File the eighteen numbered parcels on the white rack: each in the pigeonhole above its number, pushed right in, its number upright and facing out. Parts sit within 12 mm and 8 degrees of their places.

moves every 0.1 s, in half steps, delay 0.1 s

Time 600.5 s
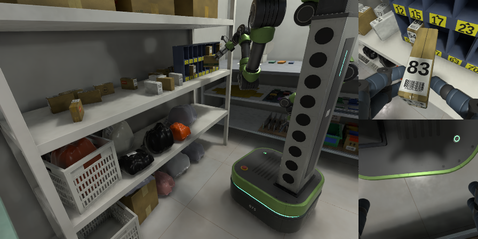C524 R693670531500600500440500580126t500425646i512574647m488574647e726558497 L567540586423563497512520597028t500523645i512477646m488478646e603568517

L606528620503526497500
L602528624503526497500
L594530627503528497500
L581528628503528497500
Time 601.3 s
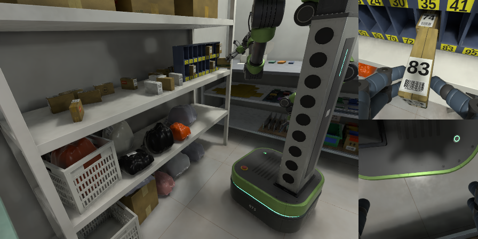C524 R693671531500600500440500580126t500425646i512574647m488574647e726558497 L600550630427565521541517589028t500523645i512477646m488478646e614557532

L495502531
L495500512
L497498503502502499500
hold
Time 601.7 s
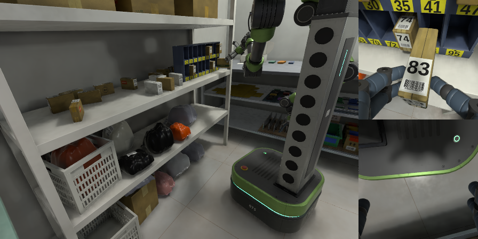C524 R693670531500600500440500580126t500425646i512574647m488574647e726558497 L600551638428565525546517587028t500523645i512477646m488478646e614554535

hold
hold
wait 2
L496500495
L495500494
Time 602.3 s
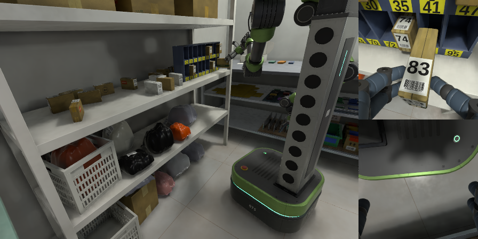C524 R693671531500600500440500580126t500425646i512574647m488574647e726558497 L600551638429565526546516587028t500523645i512477646m488478646e613554535

hold
hold
hold
L490498506500502500500
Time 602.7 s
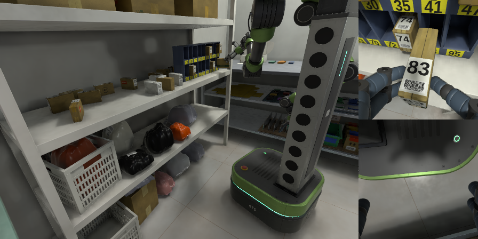C524 R693670531500600500440500580126t500425646i512574647m488574647e726558497 L600552638429565526546516587028t500523645i512477646m488478646e613555535

L479500513
L467500523502504499500
L463502527502504499500
L461500528
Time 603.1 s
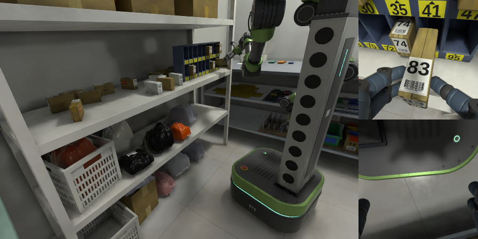C524 R693671531500600500440500580126t500425646i512574647m488574647e726558497 L596552640429565527547516587028t500523645i512477646m488478646e612554536

L460500530503502500500
L461498531
L459500533
L458504534
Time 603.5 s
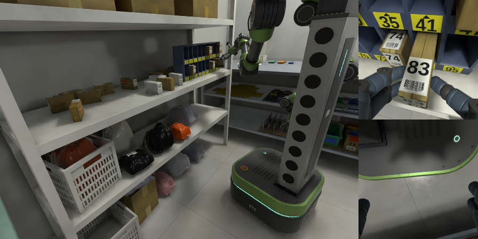C524 R693671531500600500440500580126t500425646i512574647m488574647e726558497 L589552646429565528548515586028t500523645i512477646m488478646e609552538

L458506534
L462504530
L470504523
L481502514
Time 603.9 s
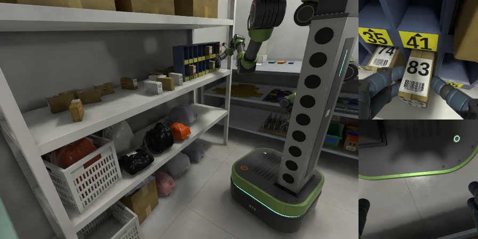C524 R693671531500600500440500580126t500425646i512574647m488574647e726558497 L583553652429565528548515586028t500523645i512477646m488478646e606549542

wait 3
Lt500496499i500504499m500503499
Lt500499500i500501500m500501500
Lt500502500i500498500m500499500
Lt500503500i500497500m500497500
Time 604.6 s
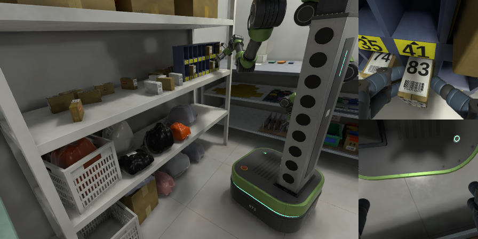C524 R693671531500600500440500580126t500425646i512574647m488574647e726558497 L581554653429565529548515586030t500523645i512477646m488477646e605548543

hold
Li500498500
Lt500501500
Lt500502500i500499500m500499500
L505498493i500499500
L515498484
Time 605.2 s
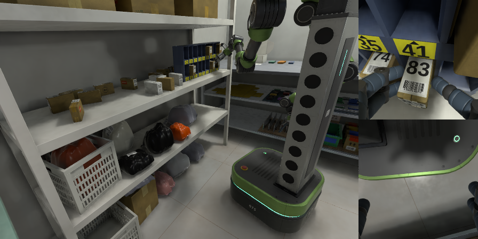C524 R693671531500600500440500580126t500425646i512574647m488574647e726558497 L581554653429565528548515586035t500526645i512474646m488474646e604548543

L529498472
L544498462m500499500
L545498461
L541498465
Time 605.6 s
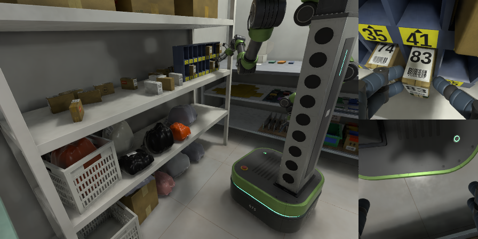C524 R693671531500600500440500580126t500425646i512574647m488574647e726558497 L584554651429565529549515586037t500528645i512473646m488474646e606550541

L522494470
L501490470500498500500
L484488472499496498500
L475486474
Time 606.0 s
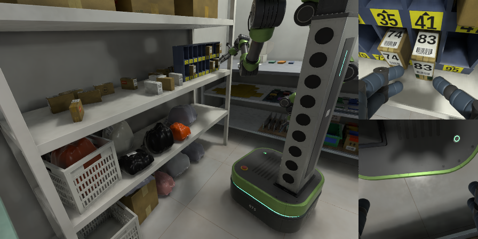C524 R693671531500600500440500580126t500425646i512574647m488574647e726558497 L590554645429565529549515586038t500528645i512473646m488473646e608553537

L473488484500496500500
L472492498
L471494509
L471496515
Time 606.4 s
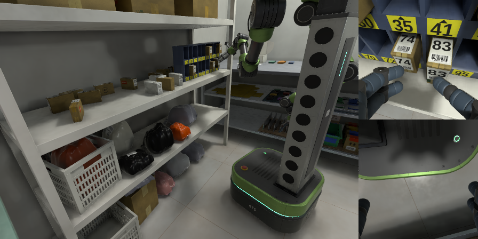C524 R693670531500600500440500580126t500425646i512574647m488574647e726558497 L586552642429565527547515587038t500528645i512473646m488473646e607554537

L476498512
hold
hold
Lt500502501
